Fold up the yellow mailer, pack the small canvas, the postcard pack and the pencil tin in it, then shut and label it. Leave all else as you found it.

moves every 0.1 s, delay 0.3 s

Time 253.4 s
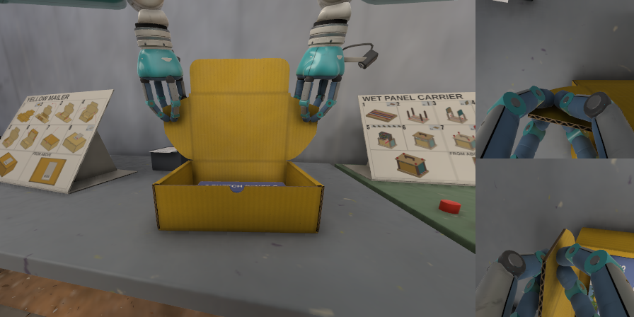C512 R542493344501595532427523435005t500492623i510500623m500510623r492500623e603457293 L461493347500595532572478566005t500508623i509500623m500490623r488500623e401457293 E500512

hold
hold
hold
hold
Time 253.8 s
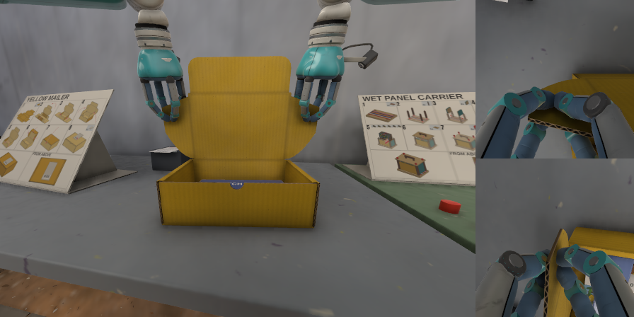C512 R542493345501595532427523436004t500492623i509500623m500510623r492500623e603457293 L461493347500595532572478566003t500507623i508500622m500491623r489500623e401457293 E500512

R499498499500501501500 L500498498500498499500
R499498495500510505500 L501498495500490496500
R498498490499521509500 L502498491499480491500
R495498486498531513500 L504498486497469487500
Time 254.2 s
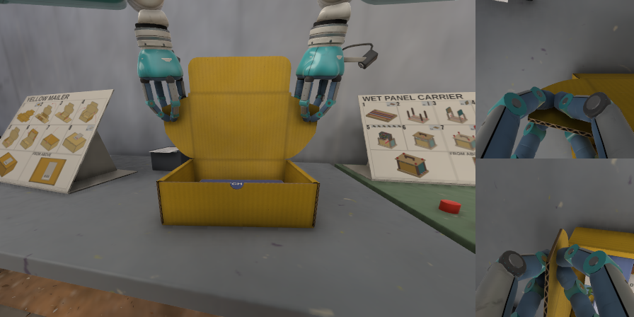C512 R542493345501595532427523436004t500492623i509500623m500510623r492500623e603457293 L461493347500595532572478566003t500507623i508500622m500491623r489500623e401457293 E500512

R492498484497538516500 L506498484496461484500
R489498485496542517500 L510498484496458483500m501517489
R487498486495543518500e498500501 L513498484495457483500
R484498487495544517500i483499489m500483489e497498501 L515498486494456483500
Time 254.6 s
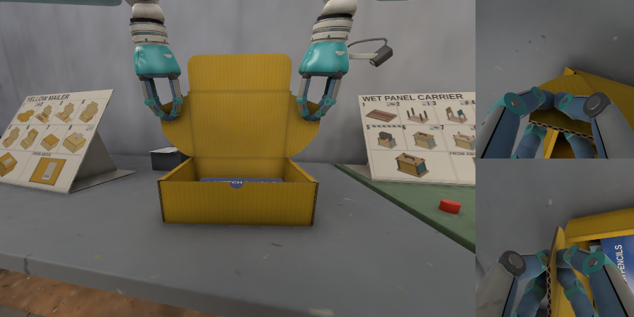C512 R540493340498596529404506473003t500492623i508500623m500509622r493500622e604458293 L462493342503596529532472591002t500507622i508500622m500492622r490500622e399458293 E500512

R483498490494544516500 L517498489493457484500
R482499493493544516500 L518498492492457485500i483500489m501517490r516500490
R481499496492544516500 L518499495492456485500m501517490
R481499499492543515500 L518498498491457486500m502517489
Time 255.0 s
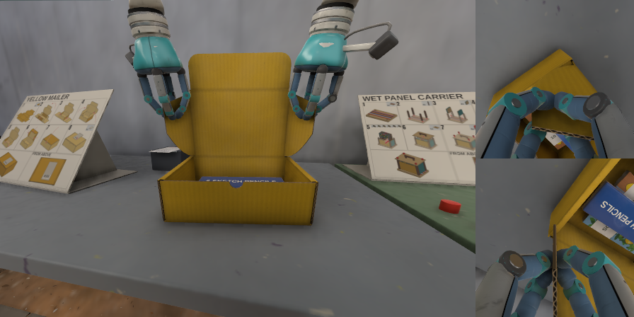C512 R535493335493596526406485530002t500493623i508500623m500508622r493500622e604458293 L467493338508596525472478593001t500507622i508500622m500492622r491500622e399459293 E500512

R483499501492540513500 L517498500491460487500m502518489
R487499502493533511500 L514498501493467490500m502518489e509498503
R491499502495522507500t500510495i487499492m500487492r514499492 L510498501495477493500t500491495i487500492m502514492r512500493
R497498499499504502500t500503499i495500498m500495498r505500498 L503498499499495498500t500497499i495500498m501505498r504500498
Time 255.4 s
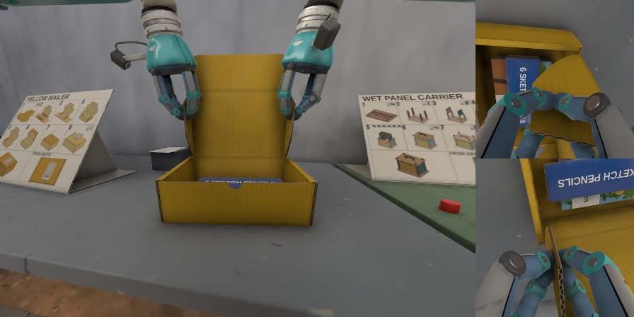C512 R528493334486597522449474582003t500493623i508500623m500509622r492500622e600459295 L474493336514597520418500557002t500506622i508500622m500491623r491500622e404460295 E500512

R504498497503488497500t500499500i501500500m500501500r499500500 L496498497503512503500t500501500i501500500m500500499r499500500
R509498495505476494500t500498500i502500500m500502500r498500500e508496496 L491497496506525506500t500502500i502500500m500498500r498500500
R512497495507469491500t500497499i503500499m500503499r497500499 L488496496508532509500t500503499i503500499m500497499r497500499
R514495497508465489500t500496499i504500499m500504499r496500499 L486495498508535510500t500504499i504500499m500496499r496500499
